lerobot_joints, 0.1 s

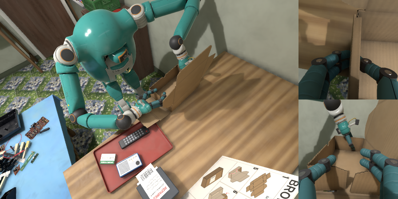R joints 57 36 -26 93 121 -58 12, 491 34 915, -10 99 -7, 98 11 15, 48, tips 0 -33 145, 12 32 146, -12 31 146. L joints 98 86 -85 131 -126 70 -4, 500 276 846, 49 10 -86, 13 -99 -4, 4, tips 0 19 144, 12 -2 144, -12 -2 146. Torso joints 402. Base. Camera 883 -214 1523, -53 25 -81, 60 78 -16
{"right_j1.pos": 56.9, "right_j2.pos": 36.0, "right_j3.pos": -26.3, "right_j4.pos": 92.6, "right_j5.pos": 121.4, "right_j6.pos": -58.3, "right_j7.pos": 11.5, "right_grip.pos": 38, "right_thumb_x.pos": 0.0, "right_thumb_y.pos": -33.3, "right_thumb_z.pos": 144.8, "right_index_x.pos": 11.5, "right_index_y.pos": 31.7, "right_index_z.pos": 146.4, "right_middle_x.pos": -11.5, "right_middle_y.pos": 31.2, "right_middle_z.pos": 146.4, "left_j1.pos": 98.1, "left_j2.pos": 85.9, "left_j3.pos": -84.6, "left_j4.pos": 131.4, "left_j5.pos": -126.1, "left_j6.pos": 69.7, "left_j7.pos": -4.1, "left_grip.pos": 3, "left_thumb_x.pos": 0.0, "left_thumb_y.pos": 19.2, "left_thumb_z.pos": 143.5, "left_index_x.pos": 11.5, "left_index_y.pos": -2.4, "left_index_z.pos": 144.2, "left_middle_x.pos": -11.5, "left_middle_y.pos": -2.0, "left_middle_z.pos": 145.6, "t1.pos": 401.8, "forward.pos": 0.0, "left.pos": 0.0, "turn_left.pos": 0.0}

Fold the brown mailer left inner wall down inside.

{"right_j1.pos": 57.8, "right_j2.pos": 42.3, "right_j3.pos": -24.9, "right_j4.pos": 97.0, "right_j5.pos": 120.8, "right_j6.pos": -58.8, "right_j7.pos": 17.5, "right_grip.pos": 41, "right_thumb_x.pos": 0.0, "right_thumb_y.pos": -36.0, "right_thumb_z.pos": 145.8, "right_index_x.pos": 11.5, "right_index_y.pos": 33.4, "right_index_z.pos": 146.9, "right_middle_x.pos": -11.5, "right_middle_y.pos": 32.4, "right_middle_z.pos": 146.8, "left_j1.pos": 98.1, "left_j2.pos": 85.8, "left_j3.pos": -84.6, "left_j4.pos": 131.4, "left_j5.pos": -126.2, "left_j6.pos": 69.9, "left_j7.pos": -3.9, "left_grip.pos": 0, "left_thumb_x.pos": 0.0, "left_thumb_y.pos": 8.1, "left_thumb_z.pos": 140.5, "left_index_x.pos": 11.5, "left_index_y.pos": 9.5, "left_index_z.pos": 139.2, "left_middle_x.pos": -11.5, "left_middle_y.pos": 11.8, "left_middle_z.pos": 138.6, "t1.pos": 401.9, "forward.pos": -0.1, "left.pos": -0.1, "turn_left.pos": 0.0}
